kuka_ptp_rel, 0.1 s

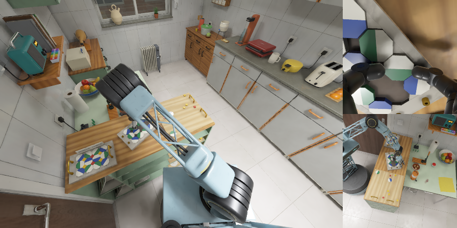R joints -54 56 -20 92 28 37 19, 613 470 30, 0 0 -100, 100 2 0, 43, tips 0 -37 158, 30 109 169, 0 30 160, -30 108 169. Torso joints 623. Base. Camera 15 201 908, 62 -3 -79, -4 -100 0

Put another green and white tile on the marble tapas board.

PTP_REL {A1 -0.51, A2 0.32, A3 -0.73, A4 -0.10, A5 1.03, A6 0.18, A7 -0.69}
GRIP(39.2)
SET_middle({middle_x 0.0, middle_y 1.3, middle_z 0.5})
